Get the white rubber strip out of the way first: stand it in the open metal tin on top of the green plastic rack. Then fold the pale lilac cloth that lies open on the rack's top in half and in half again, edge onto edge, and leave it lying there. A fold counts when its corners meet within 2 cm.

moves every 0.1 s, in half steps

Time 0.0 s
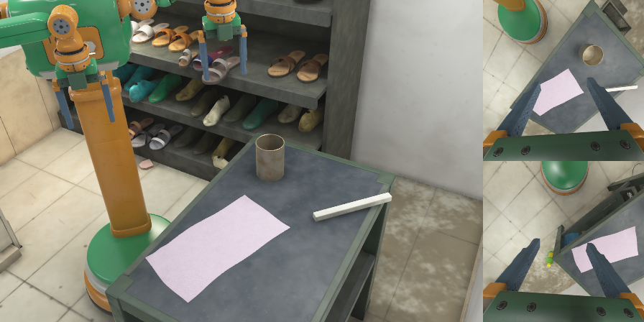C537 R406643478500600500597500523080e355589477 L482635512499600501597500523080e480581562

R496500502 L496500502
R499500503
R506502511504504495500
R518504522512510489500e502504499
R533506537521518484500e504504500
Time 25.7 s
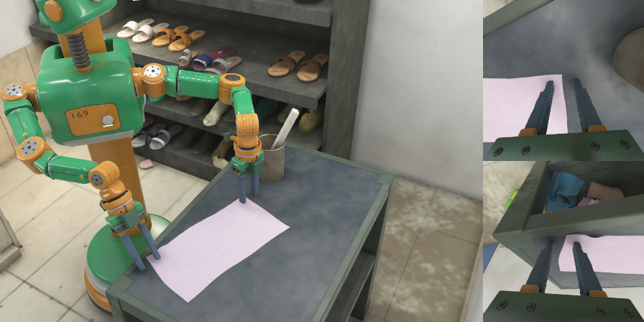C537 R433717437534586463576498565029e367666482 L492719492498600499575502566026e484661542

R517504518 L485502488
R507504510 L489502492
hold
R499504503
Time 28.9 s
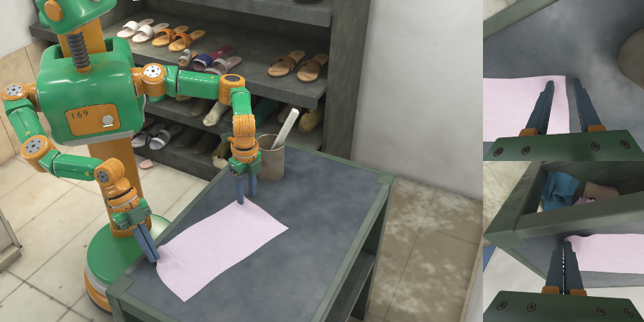C537 R435717439534586463576497565002e369666482 L491719491499600498576502565032e484661542

L485506488
L485506488
L489506492500500500500
R498504501
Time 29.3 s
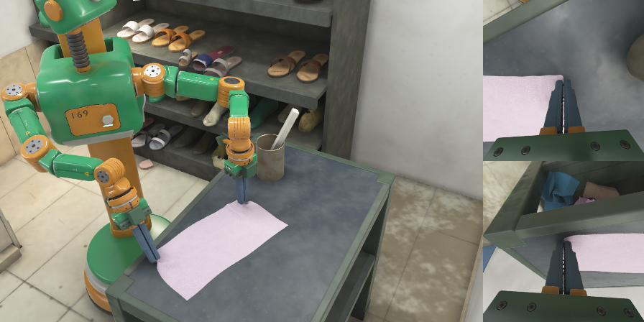C537 R435717439534586463576497565002e369666482 L489719489499600499576502565001e484662540

hold
hold
hold
R484488504 L482488505
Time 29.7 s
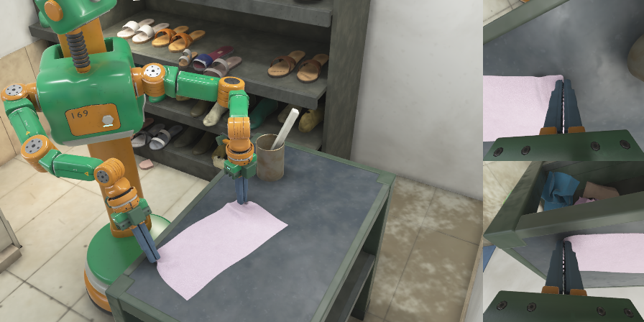C537 R435717439534586463576497565002e369666482 L489719489499600498576502565001e484662540

R470472507501498502500 L465466512500498500500
R461450507500492500500 L449446520500494500500
R457436509500488500500 L438434528501488502500
R460428505500484500500 L433430531501484502500
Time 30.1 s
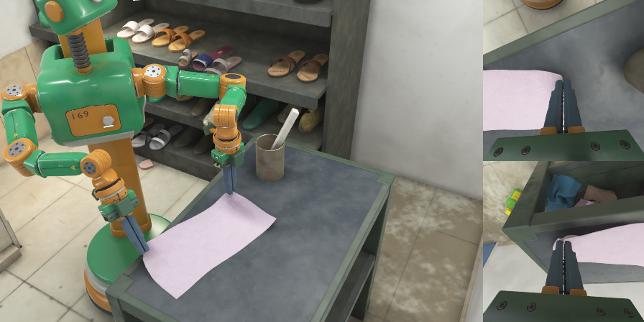C537 R429708440536586465573497568002e359664478 L480709492500600498573501569001e485659543

R462428502500482500500 L428428531501482502500
R464426501500482500500 L426428532502482504500
R464426501500482500500e483480493 L426428532502482504500e497478481
R465426503500480500500e496494497 L426428532502482504500e495464478
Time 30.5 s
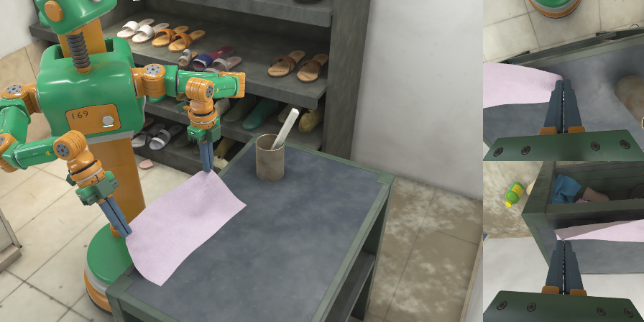C537 R422693440540587470564497577002e353659475 L465694498500600497564502577001e485656541

R466428504500480500500 L426428532502480504500e492448477
R466428504500482500500e469436496 L426428530501480502500e489440474
R466426504498482501500 L424426531501482502500e482432474
R464426505500482500500 L424426531502482504500e475430475
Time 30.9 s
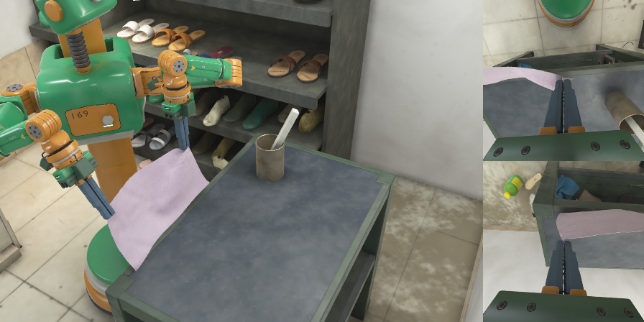C537 R415678440543587476553498585002e348649475 L451679504501600497553502585001e482644536

R473434505499482498500 L431434528502482504500e473430483
R497468495493486495500 L464468512501486502500e483456498
R524504485488490490500 L502504495501490502500e499492507
R543534479486496487500 L532530483
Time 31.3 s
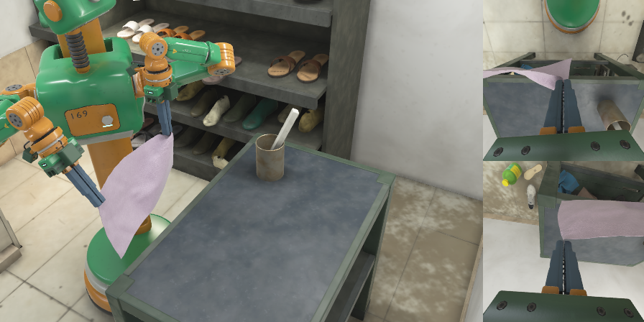C537 R414671440549584477543499590002e347646475 L443672506500600498544502590001e479635535

R551546477485500488500 L547544477
R551550477485502488500 L551550477
R550550478484502486500 L551550477
R550550478484502486500 L551548477
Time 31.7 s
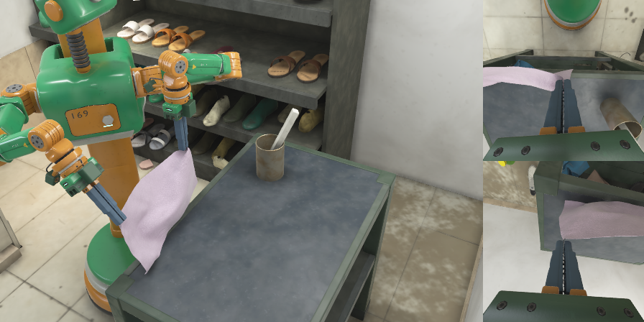C537 R425681434556577469544505590002e349655475 L453682501498600499543502590001e483642539

R550550478485502485500 L550548476
R550550478485502485500 L550548476
R550550478485502485500 L550548476
R550550478484504486500 L551548477
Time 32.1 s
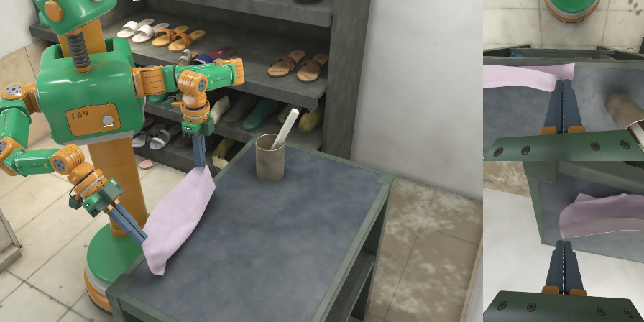C537 R436691429562568461545510589002e354663476 L464692496498600499543502590001e484647542

R548548479484504486500 L549548477
R541542483487504489500 L542542480
R531532486490502489500 L533532485
R517518493 L519516492
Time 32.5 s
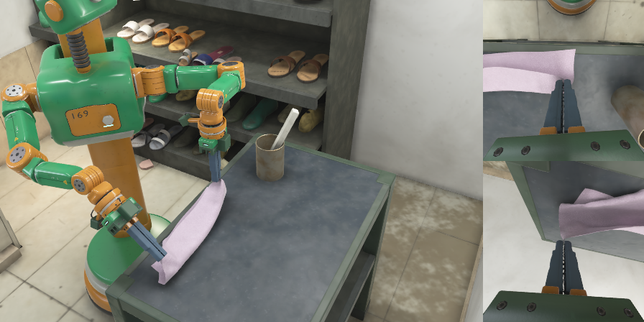C537 R445700425566559454548514587001e361669480 L473702492499600499543502590001e484650542

L505504497
hold
hold
hold
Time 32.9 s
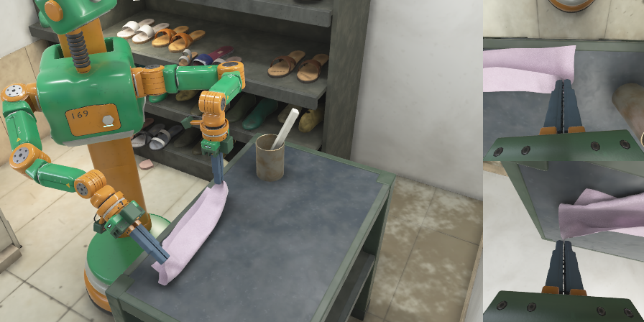C537 R445701425567557453548515586001e362669480 L474702492499600498543502590001e485651542

hold
R483482511502502504500 L487480509
R467464522506502508500 L475458520499502498500
R449448532513502511500 L465446532499506498500
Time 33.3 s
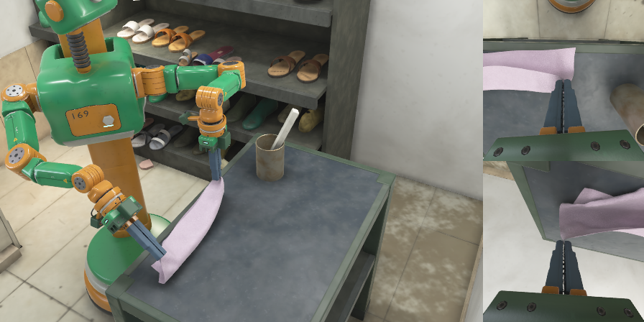C537 R443698426565560453549514586001e358668478 L472698493500600497544502590001e485650543

R441442538518504513500 L461442537502508499500
R437440540519504515500 L461440537503508501500
R436440541520506517500 L461440537503508501500
R436440541520506517500e477446492 L460442539503508501500
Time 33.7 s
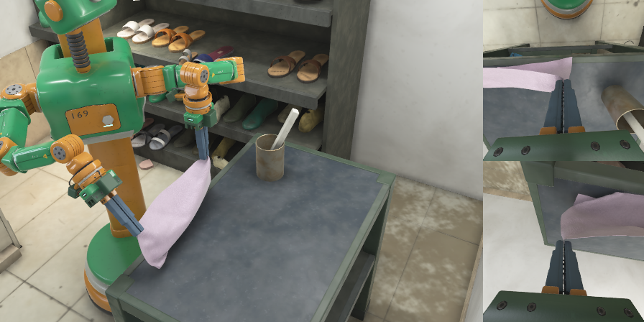C537 R430686434557572460551508586002e351660475 L464686500501600497549502587001e484647544

R437438543522506516500e482442496 L458440540503508501500e493466499
R437440543522506516500 L459440538501508502500e489456506
R438442542522506516500 L461442537501508502500e487454509
R450452533518506513500 L466452529503508501500e488458507
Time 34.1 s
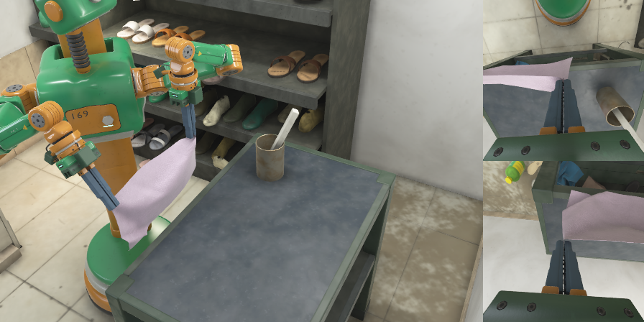C537 R418673442547582468554501584002e347649475 L456674508500600497554502584001e482639545

R461464525514504509500 L475466522e489468506
R478482514 L486482512501502502500e494482506
hold
R497500504 L496498502
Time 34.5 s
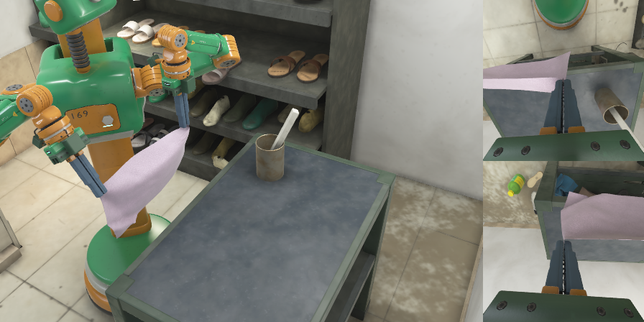C537 R413668446544586473556498583002e346645475 L453669511500600498556502583001e481634546

hold
hold
hold
hold
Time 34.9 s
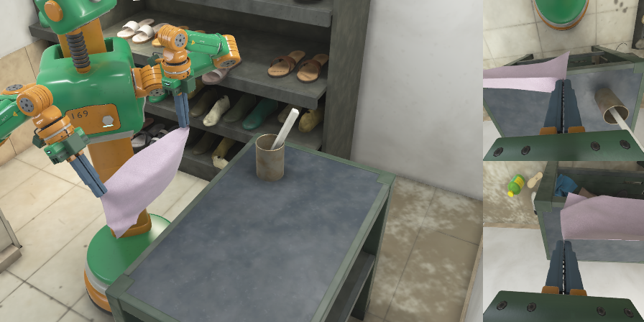C537 R413668446544586473556498583002e346645475 L453669511500600498556502583001e481634546

hold
hold
hold
hold
